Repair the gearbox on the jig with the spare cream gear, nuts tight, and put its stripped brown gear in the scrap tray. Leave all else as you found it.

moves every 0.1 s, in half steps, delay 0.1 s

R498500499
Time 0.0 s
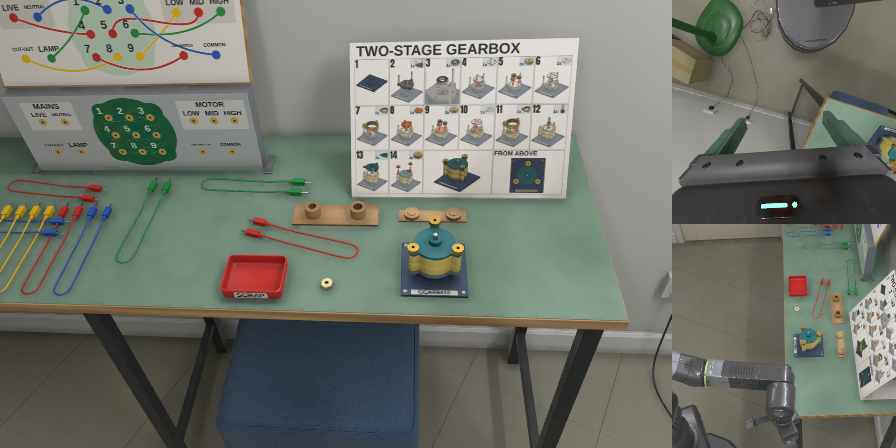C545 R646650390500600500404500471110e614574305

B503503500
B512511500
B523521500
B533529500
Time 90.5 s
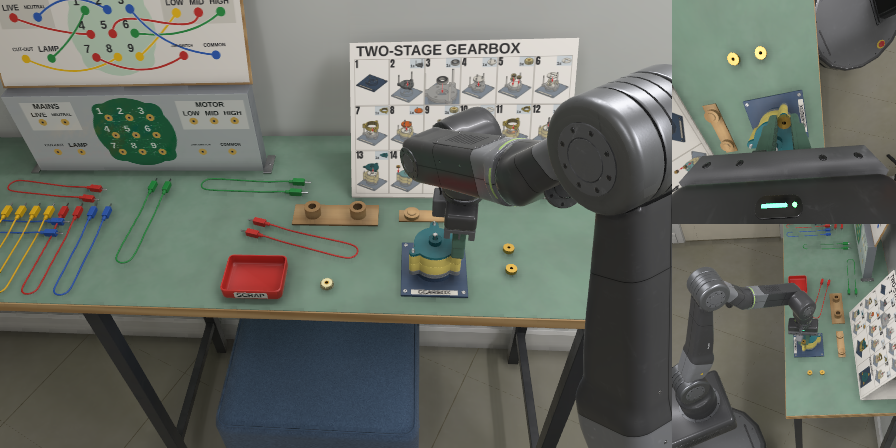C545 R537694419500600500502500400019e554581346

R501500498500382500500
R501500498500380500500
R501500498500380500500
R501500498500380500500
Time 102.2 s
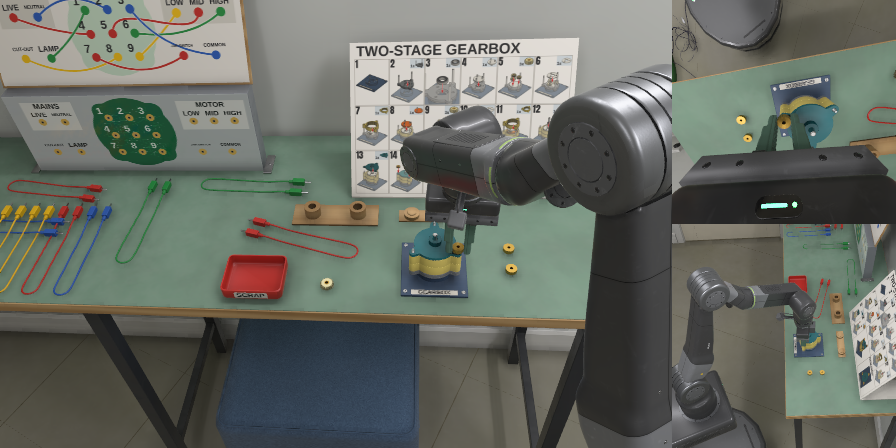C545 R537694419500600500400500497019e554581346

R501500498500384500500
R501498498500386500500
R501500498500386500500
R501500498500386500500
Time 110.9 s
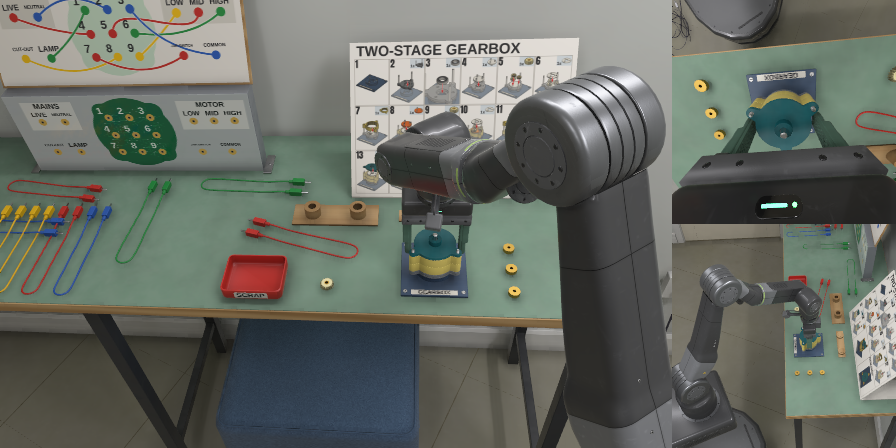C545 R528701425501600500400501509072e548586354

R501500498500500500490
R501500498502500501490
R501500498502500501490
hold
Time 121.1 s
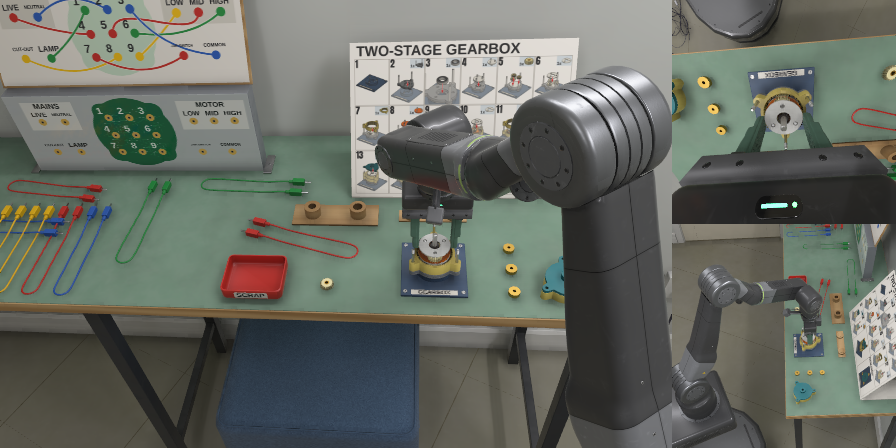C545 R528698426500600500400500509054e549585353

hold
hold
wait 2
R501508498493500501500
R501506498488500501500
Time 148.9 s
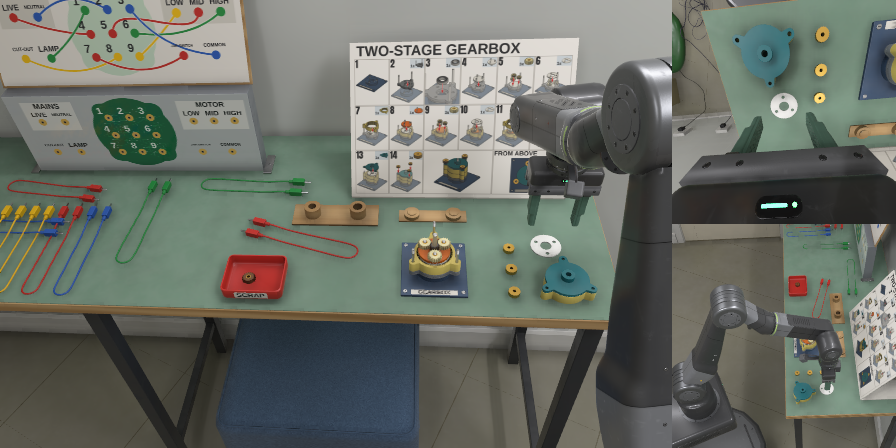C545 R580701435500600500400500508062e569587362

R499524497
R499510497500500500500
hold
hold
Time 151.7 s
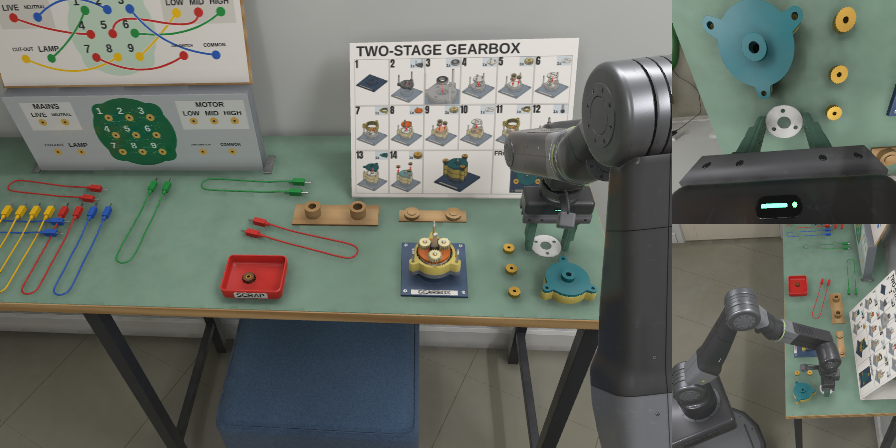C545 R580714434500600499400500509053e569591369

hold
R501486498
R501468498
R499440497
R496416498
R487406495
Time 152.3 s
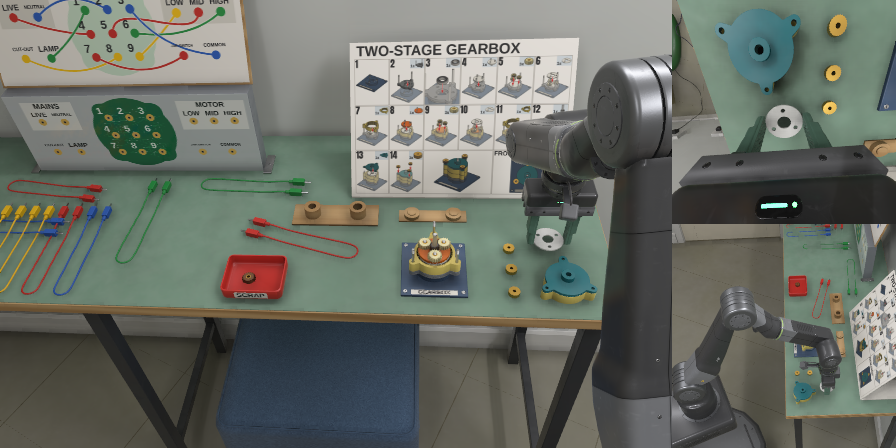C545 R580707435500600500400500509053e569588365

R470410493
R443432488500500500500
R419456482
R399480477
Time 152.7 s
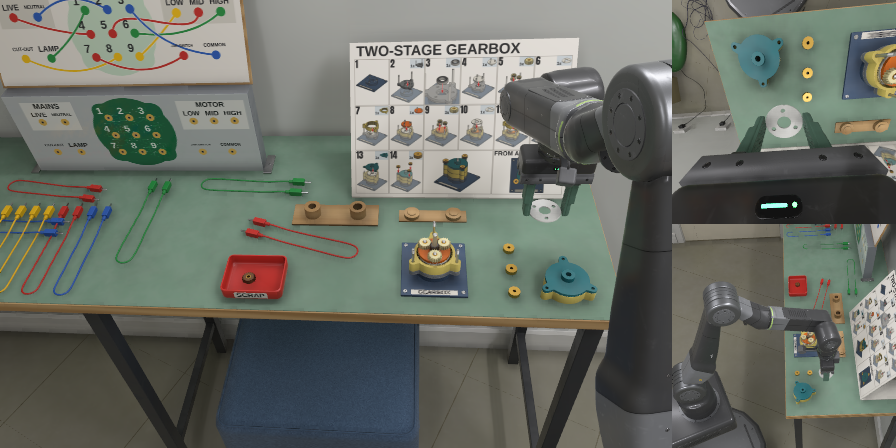C545 R571688433500600500400500509053e566582352

R387494475
R382498475
R384498475
R392500477
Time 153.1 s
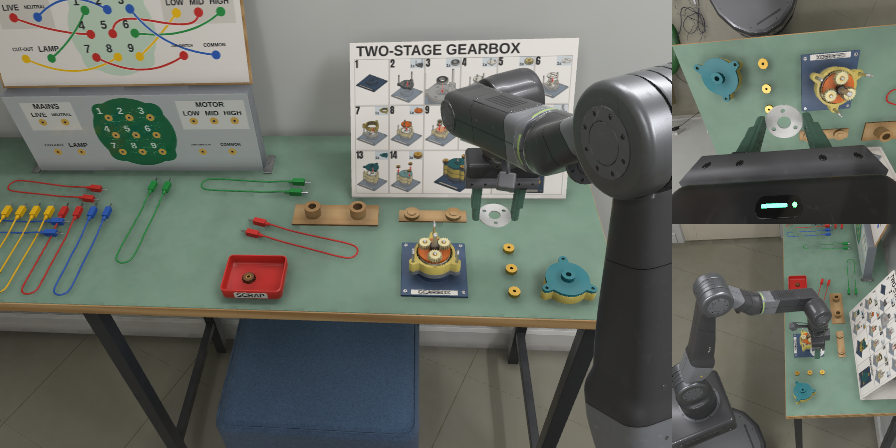C545 R550686428501600500400501509053e559581349

R406500480
R435498486
R463498489
R483500493
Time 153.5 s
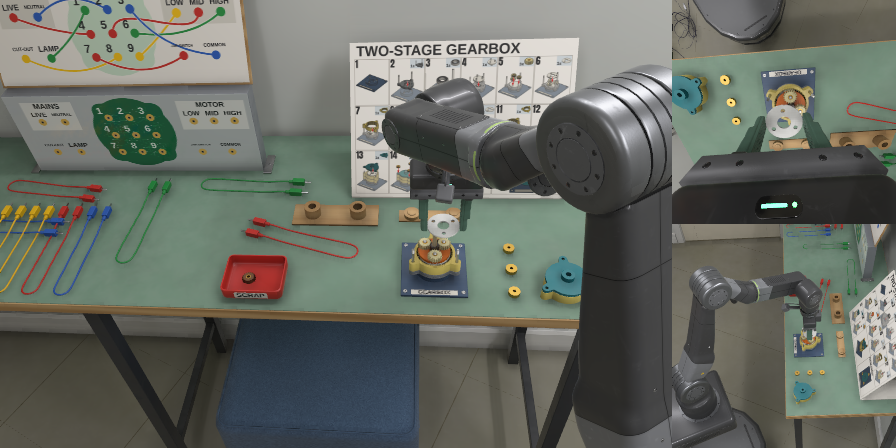C545 R530686425501600500400501509053e552582347

hold
hold
hold
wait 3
R503504499
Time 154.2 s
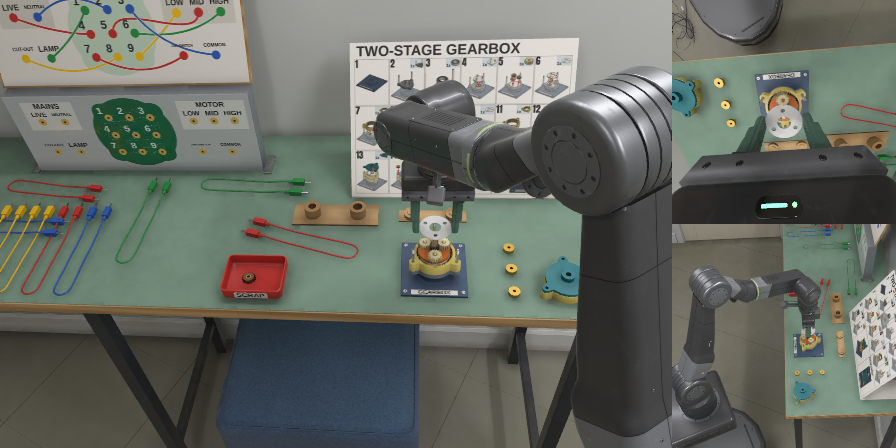C545 R527686424500600500400500509053e552582347

R503512499
R501524498500502500500
R501534498
R501538498
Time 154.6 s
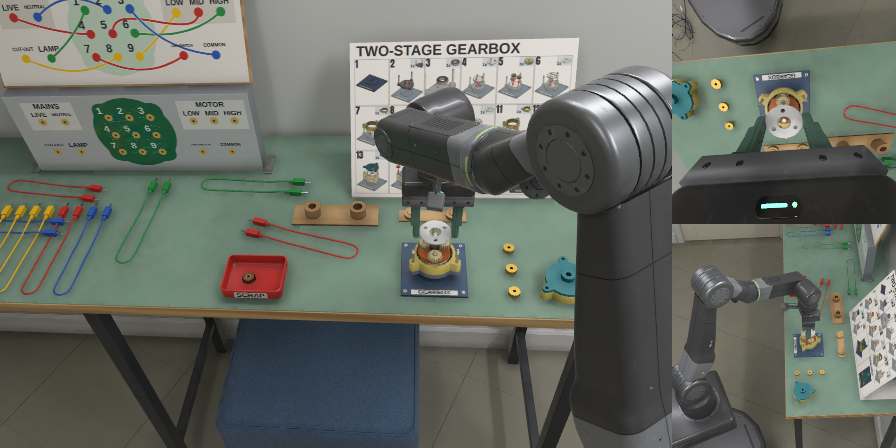C545 R528692424500600499400500510053e550583350

R501536498
R501528498
R501516498
R501506498
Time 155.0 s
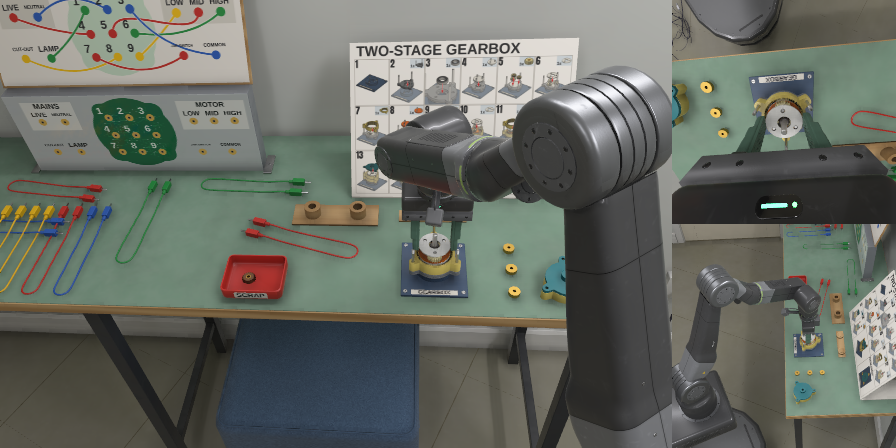C545 R528698424500600500400500509053e549585352

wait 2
R503502499
R503498499500500500514
R503498499500500500510
hold
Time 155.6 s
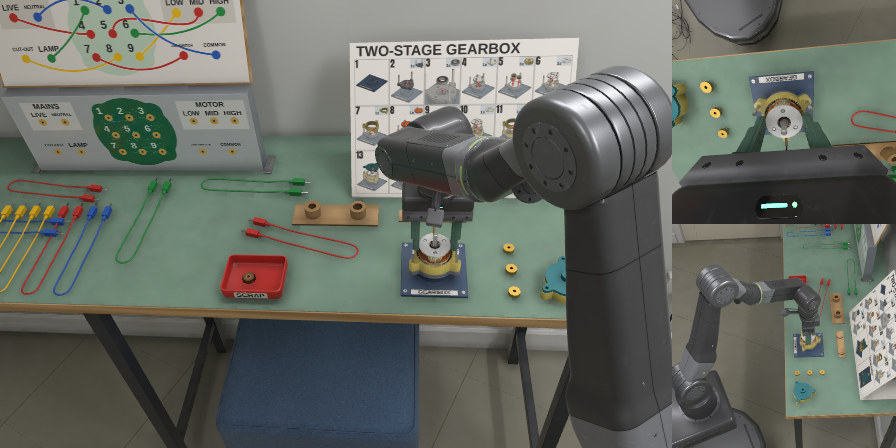C545 R528697424500600500400500509055e549585352

hold
hold
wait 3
R501480498
R501462498
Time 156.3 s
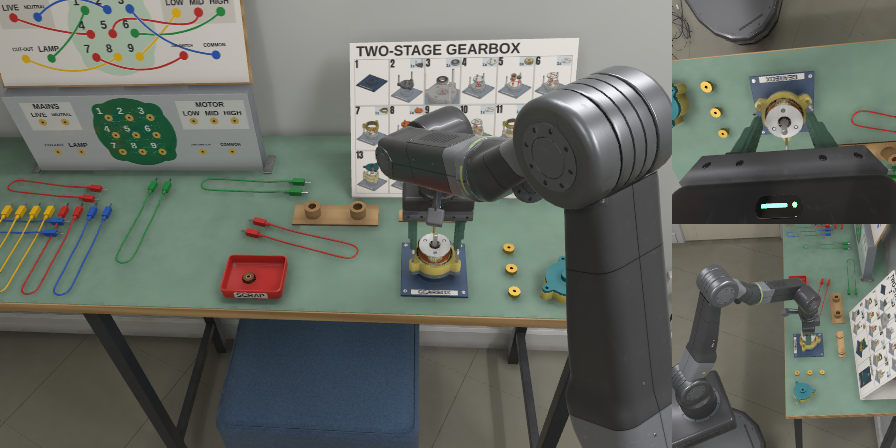C545 R528697424500600500400500509063e549585352

R501454498
R504460497500500500522
R514476494
R531490492
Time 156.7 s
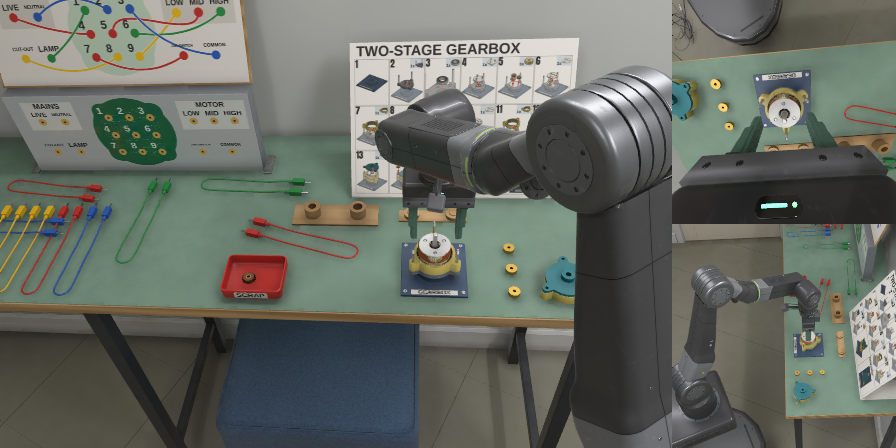C545 R528688424500600500400500509063e552582348

R561498487
R588500478
R609498473
R618500474
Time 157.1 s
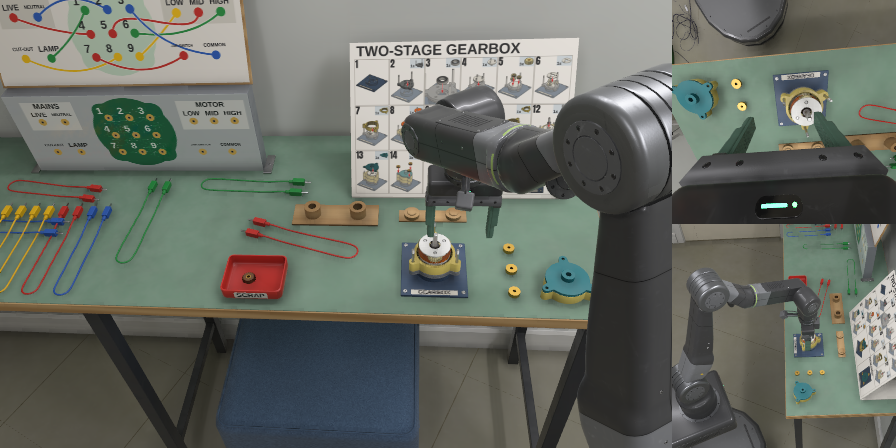C545 R543688421500600500400500509085e559579343

R620510473
R619524472
R611544473
R598556477501498498500
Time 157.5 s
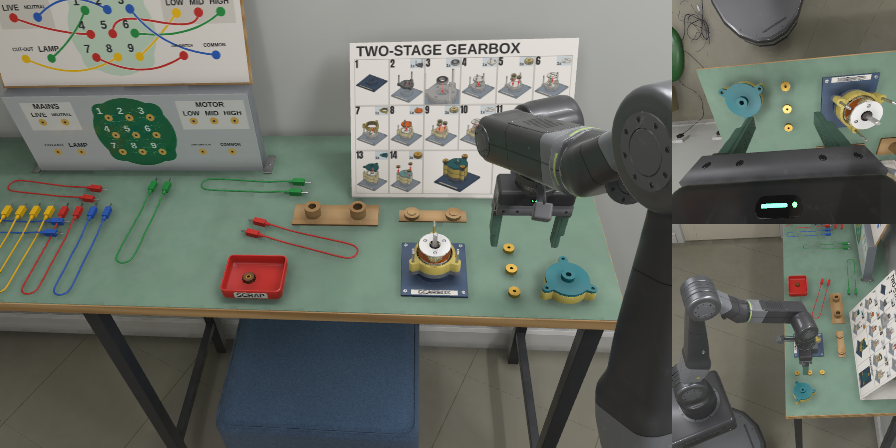C545 R569692415499600500400499509085e568578342

R572550483
R544534489
R519516494
R505504498
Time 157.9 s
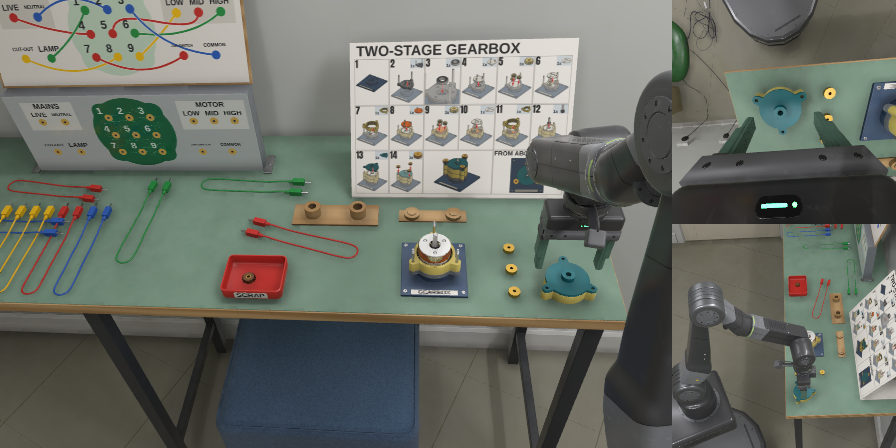C545 R582701412499600500400499509085e571579345

hold
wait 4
R498500499
hold
hold
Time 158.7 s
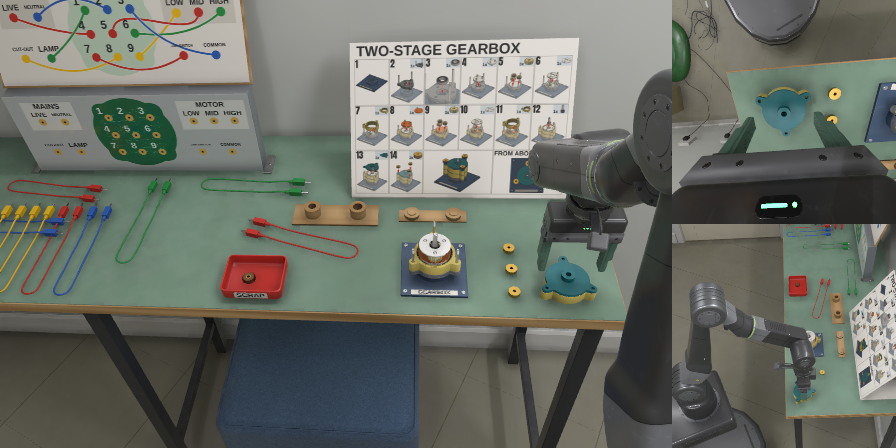C545 R583702412500600500400500509085e571579346

hold
R499508497
R497520496
R498538499
R498548499
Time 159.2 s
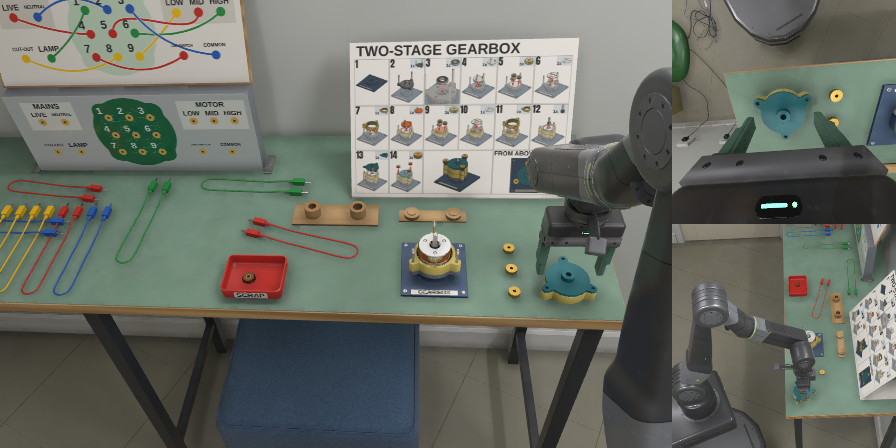C545 R582705412500600500400500509085e571580347

R500542500
R499526497
R499512497
hold
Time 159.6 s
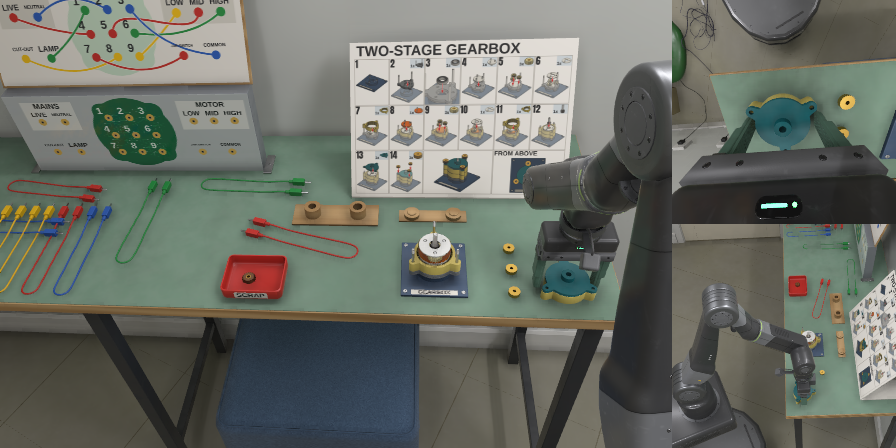C545 R582713412500600500400500509085e570583354

hold
R501498498500500500460
R501498498500500500460
R501498498500500500460
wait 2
R498500499500500500460
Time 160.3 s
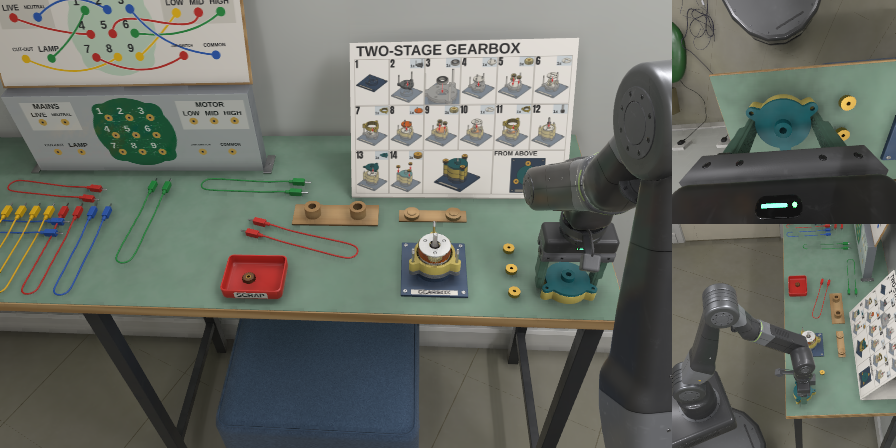C545 R582713412500600500400500509071e570583354

R498500499500500500490
R499500497500500500490
R501500498500500500490
hold
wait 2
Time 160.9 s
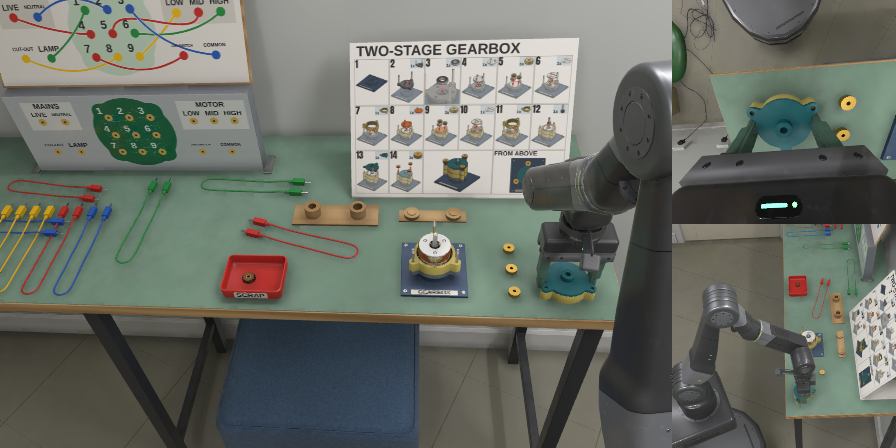C545 R582713412500600500400500509071e570583355

hold
R499486497
R499468497
R498440499
R498416499
R486406502
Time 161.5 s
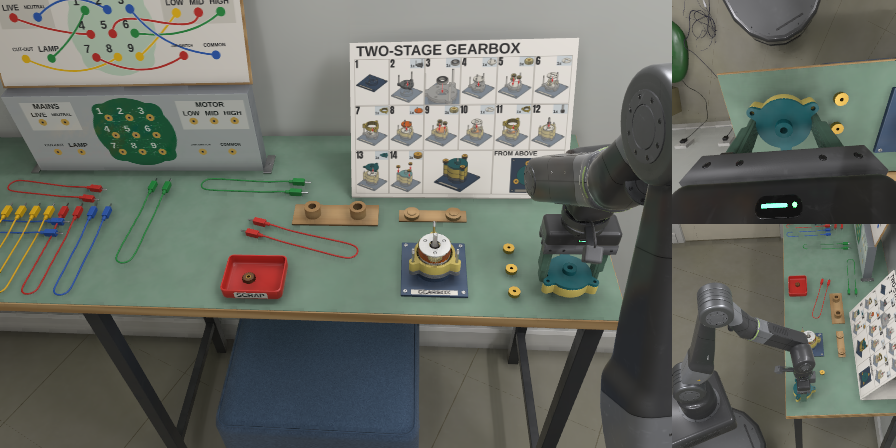C545 R582706412500600500400500509071e570580349

R469410507
R441432514
R415458521
R394480526
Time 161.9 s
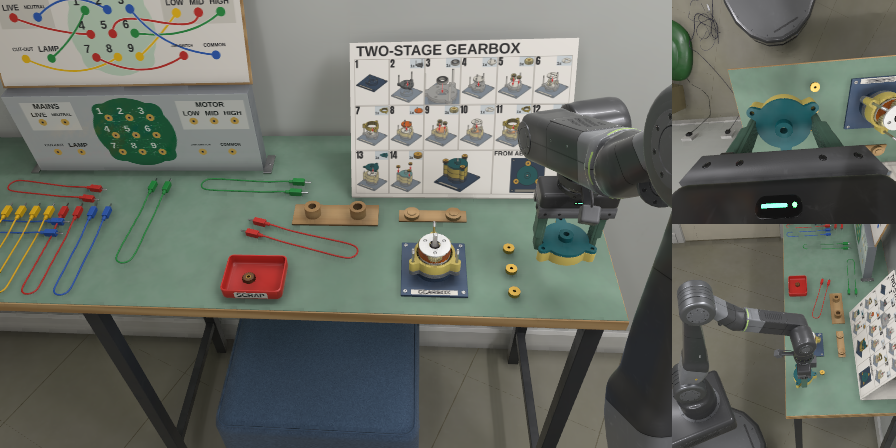C545 R573687414500600500400500509071e568577338

R384494527
R380500527
R380500527
R389500526
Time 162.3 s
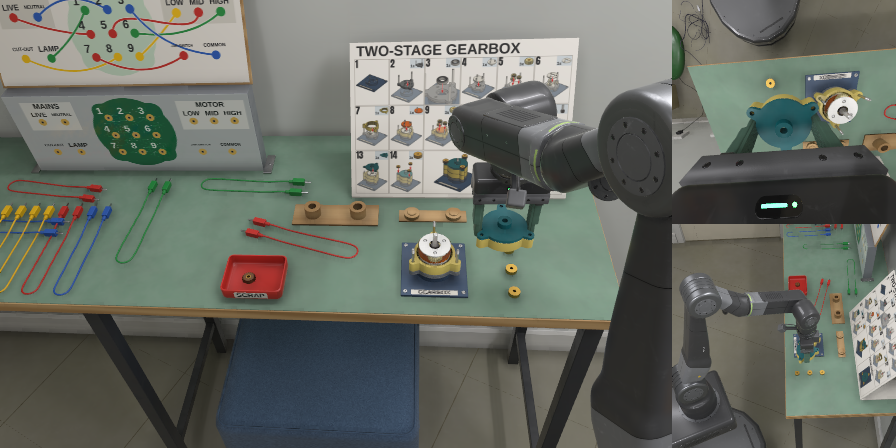C545 R551685420501600500400501509071e561578342

R402500523
R431500516
R460500508
R482498504
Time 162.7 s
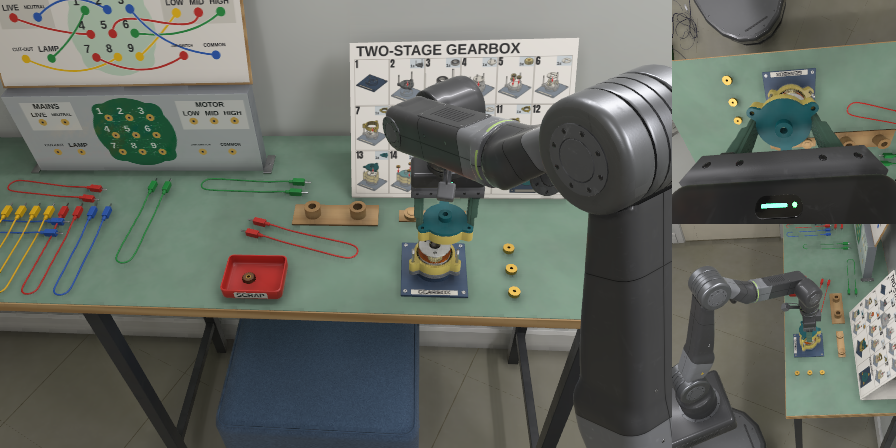C545 R529685425501600499400501509071e552582348

hold
R501500498
hold
hold
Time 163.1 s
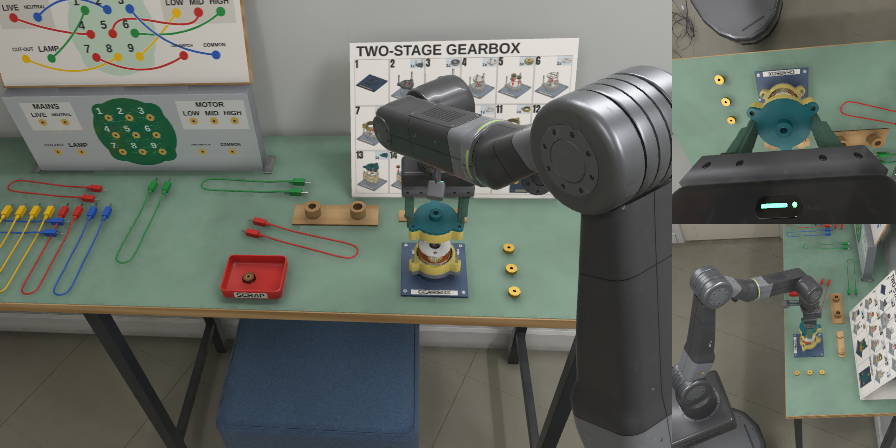C545 R528685425500600500400500509071e552582348

hold
R503498499
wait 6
R502502496
R502508496
R502516496
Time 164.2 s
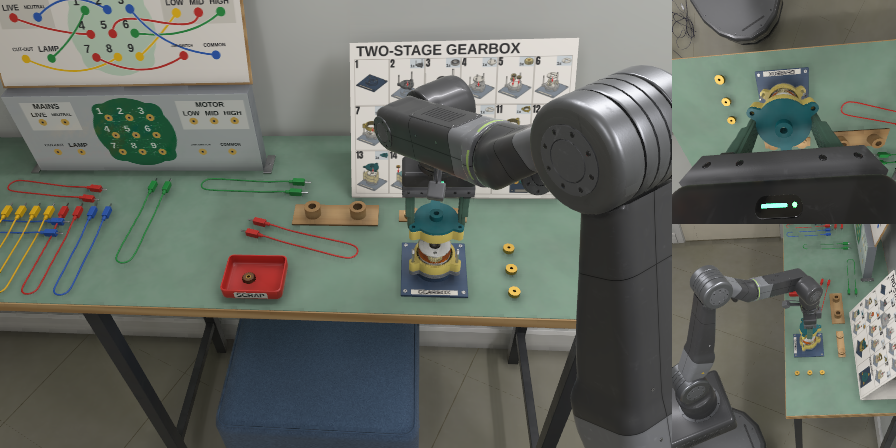C545 R528686425500600500400500509071e551582348

R501522498
R501524498
R501524498
R501518498
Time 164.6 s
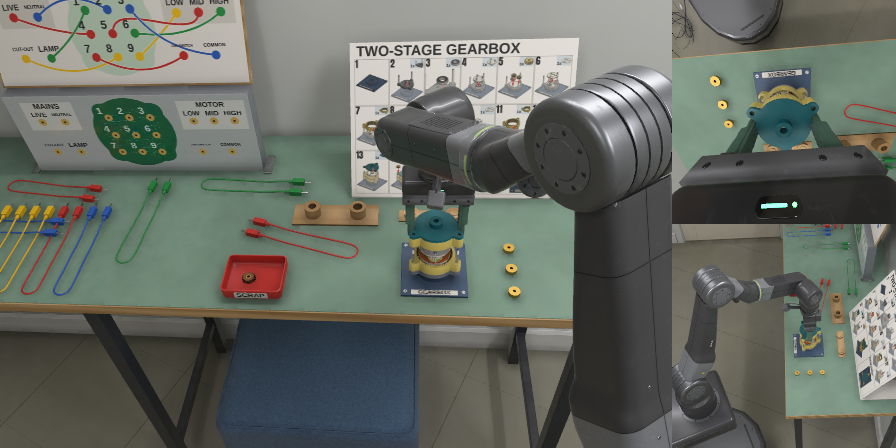C545 R528691425500600500400500509071e550584350

R501510498
hold
R501500498
hold
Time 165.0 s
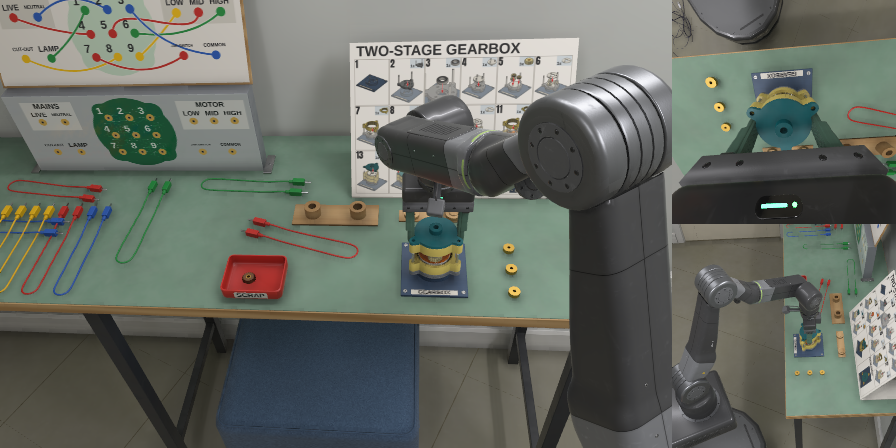C545 R528693425500600500400500509071e550584351

hold
hold
R501502498
R501506498
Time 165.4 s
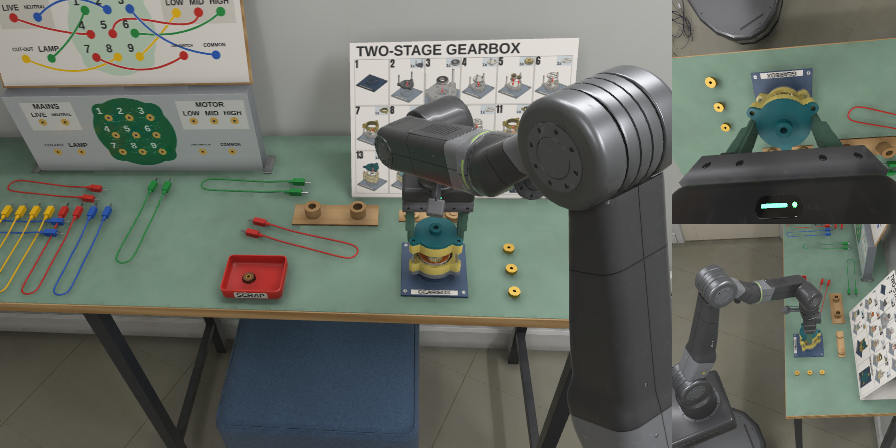C545 R528694425500600500400500509071e550584351

R501514498
R503518499
R503516499
R502510496
